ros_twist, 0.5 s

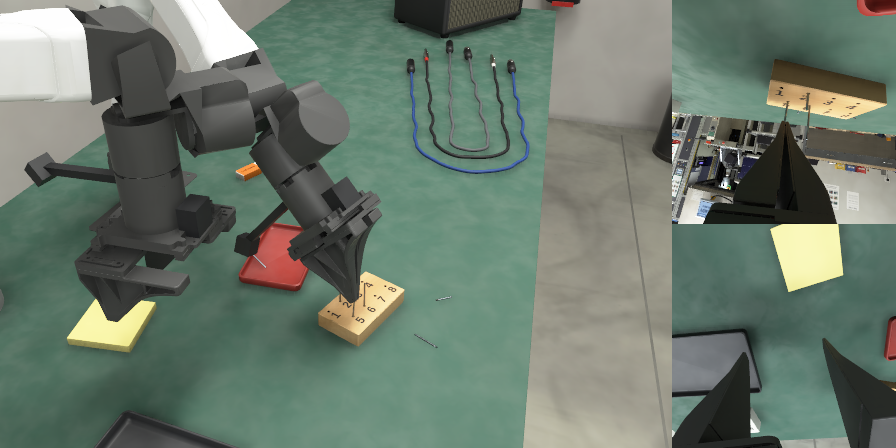R 270 13 114, 2 -3 -100, -10 99 -3, 75. L 454 151 53, 69 -18 -70, 25 97 0, 1. Camera 632 -357 523, -29 77 -57, 93 36 1

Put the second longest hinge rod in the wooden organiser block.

right_twist: {linear: {x: 0.000, y: 0.000, z: 0.000}, angular: {x: 0.00, y: 0.00, z: 0.00}}
right_gripper: {position: 0.075}
left_twist: {linear: {x: -0.005, y: 0.001, z: -0.014}, angular: {x: -0.03, y: -0.04, z: 0.01}}
left_gripper: {position: 0.000}
